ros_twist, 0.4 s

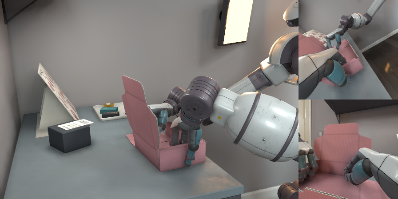R 838 88 902, 33 65 -69, 86 10 50, 0, tips 21 49 152, 30 64 155, 6 62 154. L 762 261 884, 1 -4 -100, -18 98 -5, 3, tips 22 -50 151, 29 -73 153, 6 -74 153. Base. Camera 1027 1145 1283, -18 -96 -22, -98 19 -5

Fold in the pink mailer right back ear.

right_twist: {linear: {x: -0.082, y: -0.089, z: 0.001}, angular: {x: 0.18, y: 0.52, z: 0.08}}
right_gripper: {position: 0.000}
right_thumb: {thumb_x: 0.000, thumb_y: 0.000, thumb_z: 0.000}
right_index: {index_x: 0.000, index_y: 0.000, index_z: 0.000}
right_middle: {middle_x: 0.000, middle_y: 0.000, middle_z: 0.000}
left_twist: {linear: {x: -0.001, y: 0.000, z: 0.000}, angular: {x: 0.00, y: 0.00, z: 0.00}}
left_gripper: {position: 0.000}
left_thumb: {thumb_x: 0.000, thumb_y: 0.000, thumb_z: 0.000}
left_index: {index_x: 0.000, index_y: 0.000, index_z: 0.000}
left_middle: {middle_x: 0.000, middle_y: 0.000, middle_z: 0.000}
cmd_vel: {linear: {x: 0.000, y: 0.000}, angular: {z: 0.000}}
